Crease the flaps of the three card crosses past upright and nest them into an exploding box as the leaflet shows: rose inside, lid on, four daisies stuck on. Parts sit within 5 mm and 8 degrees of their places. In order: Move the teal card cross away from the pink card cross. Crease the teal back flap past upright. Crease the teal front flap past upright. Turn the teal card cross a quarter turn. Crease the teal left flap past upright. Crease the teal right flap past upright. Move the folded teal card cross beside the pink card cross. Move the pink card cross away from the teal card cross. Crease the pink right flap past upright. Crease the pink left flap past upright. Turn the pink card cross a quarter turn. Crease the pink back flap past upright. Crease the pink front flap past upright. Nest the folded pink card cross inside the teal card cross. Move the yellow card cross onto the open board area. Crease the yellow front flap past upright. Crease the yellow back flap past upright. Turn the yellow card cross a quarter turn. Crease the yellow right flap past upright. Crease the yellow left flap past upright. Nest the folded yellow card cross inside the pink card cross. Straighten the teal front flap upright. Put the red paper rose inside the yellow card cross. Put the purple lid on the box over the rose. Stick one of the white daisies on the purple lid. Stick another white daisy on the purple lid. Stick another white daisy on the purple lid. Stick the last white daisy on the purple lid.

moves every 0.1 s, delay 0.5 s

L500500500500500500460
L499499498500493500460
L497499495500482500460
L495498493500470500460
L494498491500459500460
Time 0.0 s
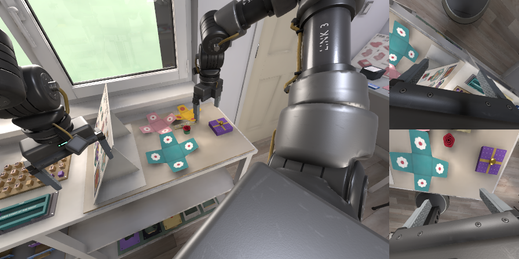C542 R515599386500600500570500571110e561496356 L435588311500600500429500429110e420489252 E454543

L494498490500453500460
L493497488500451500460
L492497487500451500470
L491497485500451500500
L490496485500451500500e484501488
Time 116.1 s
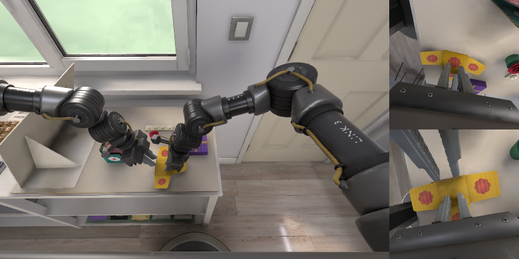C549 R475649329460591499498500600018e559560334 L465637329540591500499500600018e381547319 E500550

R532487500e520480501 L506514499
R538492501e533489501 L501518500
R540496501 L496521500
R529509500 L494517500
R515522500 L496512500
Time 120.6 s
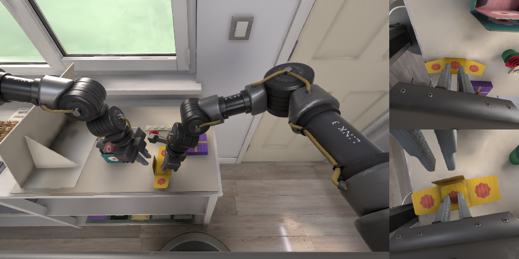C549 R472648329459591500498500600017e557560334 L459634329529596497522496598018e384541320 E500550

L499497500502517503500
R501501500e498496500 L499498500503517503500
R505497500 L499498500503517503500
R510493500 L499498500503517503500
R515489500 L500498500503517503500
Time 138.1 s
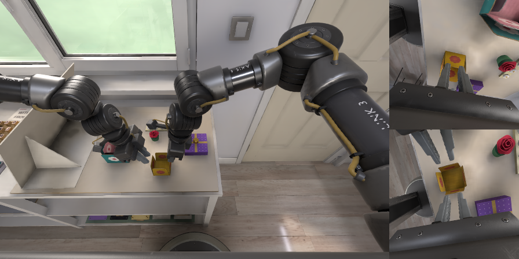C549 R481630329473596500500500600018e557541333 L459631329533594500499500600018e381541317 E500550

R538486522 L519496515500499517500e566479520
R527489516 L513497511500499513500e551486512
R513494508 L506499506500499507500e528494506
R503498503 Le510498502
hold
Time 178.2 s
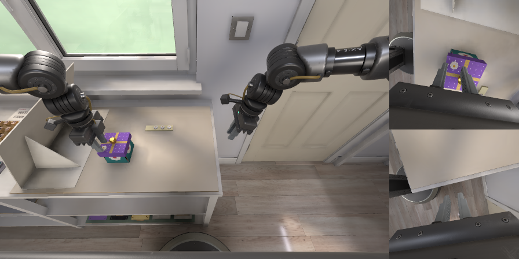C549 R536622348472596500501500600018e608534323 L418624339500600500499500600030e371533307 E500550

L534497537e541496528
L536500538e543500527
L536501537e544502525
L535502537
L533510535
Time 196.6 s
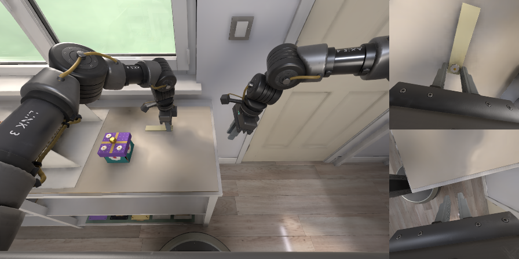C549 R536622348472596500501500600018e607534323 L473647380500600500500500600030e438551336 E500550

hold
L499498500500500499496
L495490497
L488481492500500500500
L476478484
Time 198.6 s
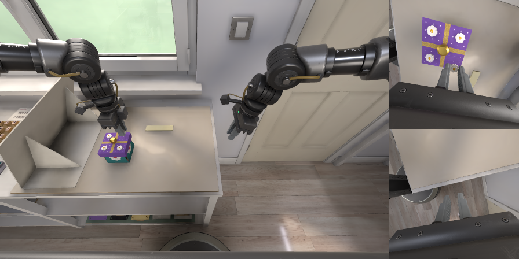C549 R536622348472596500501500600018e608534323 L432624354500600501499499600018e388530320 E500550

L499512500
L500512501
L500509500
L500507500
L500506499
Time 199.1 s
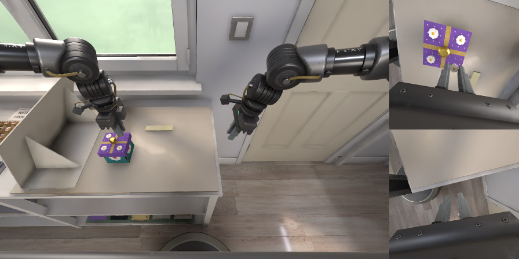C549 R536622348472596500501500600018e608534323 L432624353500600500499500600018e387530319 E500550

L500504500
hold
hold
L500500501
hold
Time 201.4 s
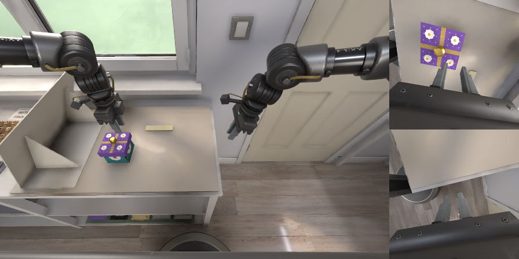C549 R536622348472596500501500600018e607534323 L430618359500600500499500600030e389527319 E500550

L497500511
hold
hold
hold
hold
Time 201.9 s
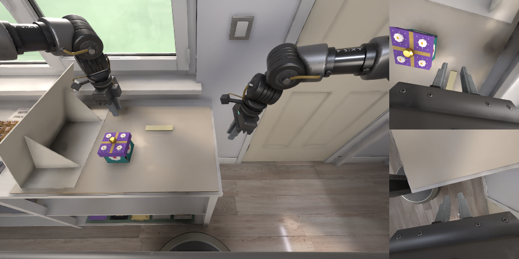C549 R536622347472596500501500600018e607533323 L423617376500600500499500600030e397527324 E500550

hold
hold
hold
hold
hold
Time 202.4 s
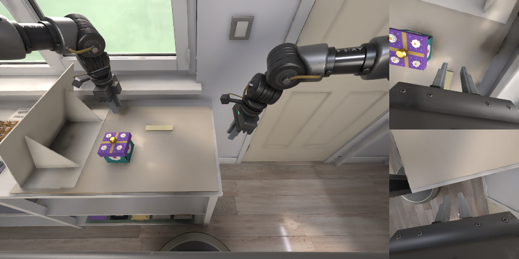C549 R536622348472596500501500600018e608533323 L423617379500600500499500600030e400528325 E500550

hold
hold
hold
hold
hold
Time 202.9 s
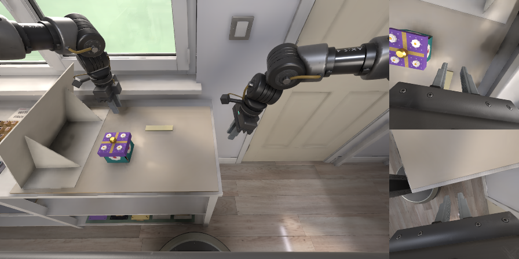C549 R536622348472596500501500600018e608534323 L423617379500600500499500600030e400528325 E500550

hold
hold
hold
hold
hold
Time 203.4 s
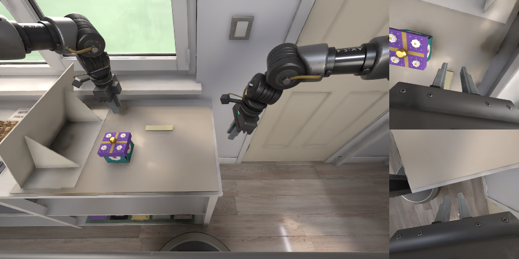C549 R536622348472596500501500600018e608534323 L423617379500600500499500600030e400528325 E500550

done
